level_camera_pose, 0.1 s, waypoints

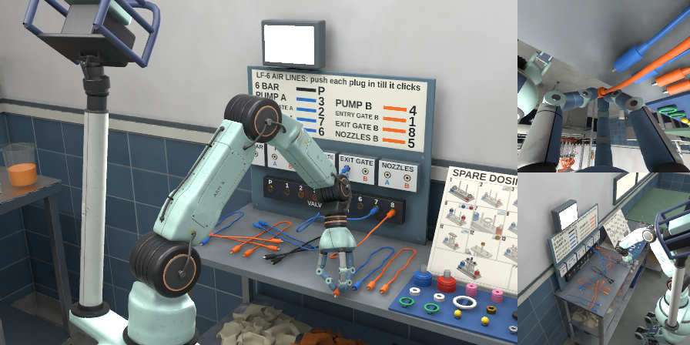R 182 788 1395, 3 87 -49, 92 -22 -33, 3, tips 0 -17 143, 4 4 147, -4 2 147. Base. Camera 1677, -1 32 95, 100 3 0
R546697599503587451592478467003t500500500i500500500m500500500 B500500500

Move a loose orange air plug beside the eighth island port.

R546687599504589455596484477049t500531479i459475450m541477450
